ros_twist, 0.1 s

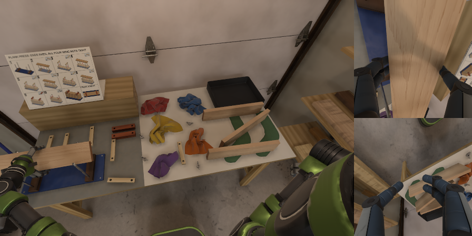R 257 -549 292, 20 0 -98, 42 91 9, 40, tips 0 -29 146, 12 28 146, -12 28 147. L 560 549 201, 58 -2 -81, 81 2 58, 93, tips 0 60 146, 12 -50 146, -12 -51 147. Base. Camera 107 -13 977, 60 -11 -79, -18 -98 0

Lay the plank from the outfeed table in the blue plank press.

right_twist: {linear: {x: 0.000, y: 0.000, z: 0.000}, angular: {x: 0.00, y: 0.00, z: 0.00}}
right_gripper: {position: 0.040}
right_thumb: {thumb_x: 0.000, thumb_y: 0.000, thumb_z: 0.000}
right_index: {index_x: 0.000, index_y: 0.000, index_z: 0.000}
right_middle: {middle_x: 0.000, middle_y: 0.000, middle_z: 0.000}
left_twist: {linear: {x: -0.002, y: -0.004, z: -0.137}, angular: {x: 0.00, y: 0.00, z: 0.00}}
left_gripper: {position: 0.079}
left_thumb: {thumb_x: 0.000, thumb_y: 0.000, thumb_z: 0.000}
left_index: {index_x: 0.000, index_y: 0.000, index_z: 0.000}
left_middle: {middle_x: 0.000, middle_y: 0.000, middle_z: 0.000}
cmd_vel: {linear: {x: 0.000, y: 0.000}, angular: {z: 0.00}}
